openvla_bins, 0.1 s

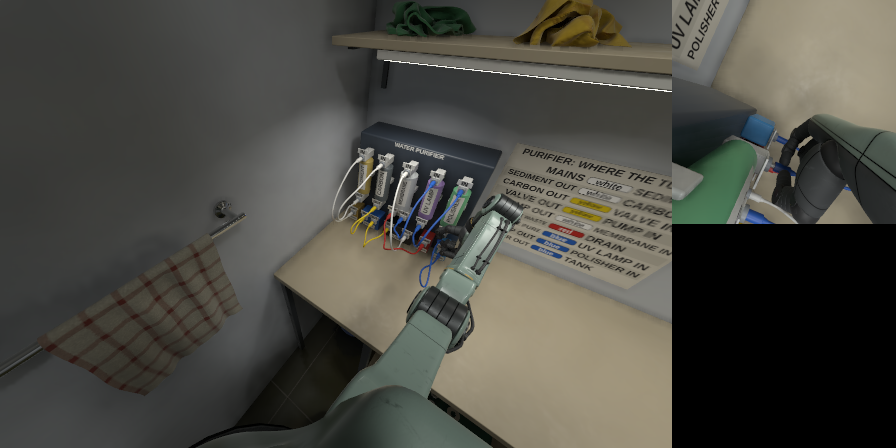R 364 60 836, -54 -3 84, 38 89 27, 0, tips 22 42 128, 28 67 131, 8 55 75, -14 52 67. Base. Head -54 43. Camera 756, 0 -73 -68

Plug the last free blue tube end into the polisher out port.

128 128 128 128 128 128 1 128 128 128 128 128 128 128 128 128 128 128 128 128 128 128 128 128
